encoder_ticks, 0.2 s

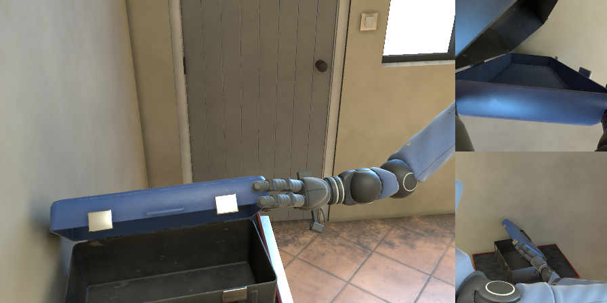R joints 76 40 -112 106 31 -12 21, 856 69 211, 62 79 -1, -59 47 66, 152, tips 0 -113 162, 15 115 162, -15 110 165. Torso joints 892. Camera 389 669 725, 58 -67 -46, -77 -64 -2
2910,2503,769,3259,2405,1916,2292,152,0,-113,162,15,115,162,-15,110,165,892

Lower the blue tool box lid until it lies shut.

2913,2495,752,3264,2425,1907,2217,152,0,-87,174,15,98,172,-15,93,173,891
